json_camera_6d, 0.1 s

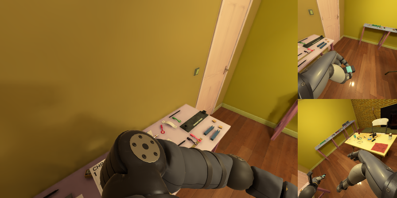R 511 353 -153, 22 -1 97, 95 23 -22, 96, tips 15 -12 123, 21 106 124, 4 106 125, -13 107 122, -28 104 102. L 630 364 291, 63 72 30, -19 51 -84, 9, tips 14 -31 124, 15 -64 125, 7 -45 63, -10 -43 56, -22 -42 50. Base. Head 77 32. Camera 807, 0 -85 -52
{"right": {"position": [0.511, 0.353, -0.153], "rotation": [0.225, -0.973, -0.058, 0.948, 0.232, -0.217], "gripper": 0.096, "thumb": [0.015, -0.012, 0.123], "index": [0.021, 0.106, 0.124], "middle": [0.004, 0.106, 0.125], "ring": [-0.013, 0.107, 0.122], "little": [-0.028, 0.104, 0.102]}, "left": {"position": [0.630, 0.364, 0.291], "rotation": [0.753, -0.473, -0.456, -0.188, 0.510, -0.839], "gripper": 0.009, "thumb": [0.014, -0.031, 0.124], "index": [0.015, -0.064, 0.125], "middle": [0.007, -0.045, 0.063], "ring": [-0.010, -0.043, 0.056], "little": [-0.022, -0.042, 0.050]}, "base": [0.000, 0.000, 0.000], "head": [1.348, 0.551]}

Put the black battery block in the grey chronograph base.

{"right": {"position": [0.511, 0.353, -0.153], "rotation": [0.224, -0.973, -0.058, 0.948, 0.231, -0.217], "gripper": 0.096, "thumb": [0.015, -0.012, 0.123], "index": [0.021, 0.106, 0.124], "middle": [0.004, 0.106, 0.125], "ring": [-0.013, 0.107, 0.122], "little": [-0.028, 0.104, 0.102]}, "left": {"position": [0.629, 0.364, 0.292], "rotation": [0.753, -0.474, -0.457, -0.189, 0.510, -0.839], "gripper": 0.000, "thumb": [0.016, -0.042, 0.121], "index": [0.016, -0.055, 0.122], "middle": [0.007, -0.045, 0.063], "ring": [-0.010, -0.044, 0.056], "little": [-0.021, -0.041, 0.051]}, "base": [0.000, 0.000, 0.109], "head": [1.347, 0.551]}
